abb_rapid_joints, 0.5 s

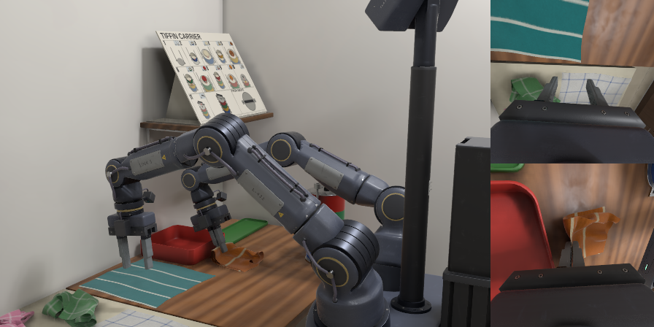R joints -8 69 -17 43 -3 93 93, 576 -191 33, -41 0 -91, -91 1 41, 2. L joints -6 49 -4 62 -17 79 -82, 576 209 112, -14 1 -99, -99 1 14, 56. Torso joints 467. Base. Camera -327 1354 625, 46 -87 -18, -88 -47 1
T_ROB_R: MoveAbsJ [-7.5,68.5,-17.1,43.3,-3.4,93.4,93.2], vmax, fine, tool0;
T_ROB_R: g_MoveTo 2.4;
T_ROB_L: MoveAbsJ [-5.8,48.7,-4.2,62.2,-17.0,79.1,-81.7], vmax, fine, tool0;
T_ROB_L: g_MoveTo 56.1;
Set_torso [466.6];
Set_base [0.0,0.0,0.0];

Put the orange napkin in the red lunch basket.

T_ROB_R: MoveAbsJ [-8.2,67.0,-17.2,44.0,-3.5,92.9,93.4], vmax, fine, tool0;
T_ROB_R: g_MoveTo 0.0;
